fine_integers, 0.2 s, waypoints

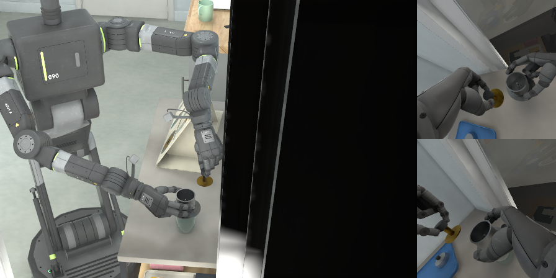R 622 198 129, 6 94 -34, 100 -7 0, 77, tips 15 1 124, 24 92 125, 7 93 125, -10 40 67, -21 39 60. L 606 275 209, 0 0 -100, -100 8 0, 10, tips 15 -30 124, 15 -64 125, 7 -45 63, -10 -43 56, -22 -41 51. Base. Camera 1769 -350 1311, -70 38 -60, 46 89 3
62153,19752,12937,-15192,-14221,-10672,7707,1529,60,12427,2387,9250,12531,677,9284,12532,-984,4012,6657,-2146,3908,6014,60648,27464,20870,-21253,23090,3,991,1524,-2966,12403,1516,-6397,12477,660,-4516,6286,-997,-4320,5576,-2171,-4139,5101,0,0,0

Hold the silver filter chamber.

62135,19761,12965,-15192,-14221,-10674,7694,1524,58,12425,2386,9167,12574,631,9326,12532,-995,4037,6577,-2112,3981,5960,61654,22453,21513,-20009,24194,-55,0,1642,-4238,12071,1754,-5126,12098,657,-4450,6280,-1010,-4349,5549,-2121,-4068,5114,-1,3,-4
